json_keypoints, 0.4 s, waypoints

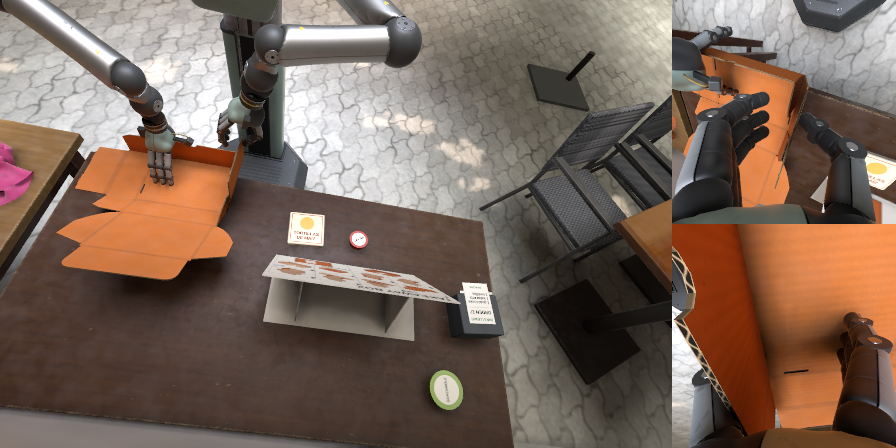R 458 -137 12, 6 0 -100, 100 3 6, 126, tips 0 -76 145, 23 74 147, 0 74 147, -23 74 146. L 443 83 169, 6 -33 -94, -14 93 -34, 34, tips 0 27 145, 23 -25 147, 0 -25 146, -23 -25 147. Base. Camera 1052 325 883, -48 9 -87, -12 98 16
{"right": {"points": [450.1, -138.0, 132.1, 384.9, -139.3, 7.6, 530.7, -135.5, 17.0], "thumb": [0.0, -75.6, 144.9], "index": [23.0, 73.7, 146.8], "middle": [0.0, 73.7, 146.7], "ring": [-23.0, 73.6, 146.4]}, "left": {"points": [436.0, 122.8, 282.4, 439.3, 108.4, 160.3, 447.2, 57.9, 178.5], "thumb": [0.0, 26.9, 144.8], "index": [23.0, -25.2, 146.8], "middle": [0.0, -25.1, 146.4], "ring": [-23.0, -24.9, 146.8]}, "base": [0.0, 0.0, 0.000]}

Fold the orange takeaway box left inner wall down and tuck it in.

{"right": {"points": [455.3, -135.8, 121.9, 386.5, -138.9, 2.0, 523.6, -134.6, 1.7], "thumb": [0.0, -75.7, 145.1], "index": [23.0, 69.3, 148.4], "middle": [0.0, 68.9, 149.0], "ring": [-23.0, 70.4, 147.7]}, "left": {"points": [445.1, 258.6, 244.5, 451.1, 213.1, 130.5, 456.4, 169.7, 160.5], "thumb": [0.0, 25.4, 144.9], "index": [23.0, -25.1, 146.9], "middle": [0.0, -24.9, 146.4], "ring": [-23.0, -24.7, 146.5]}, "base": [0.0, -0.1, -0.001]}
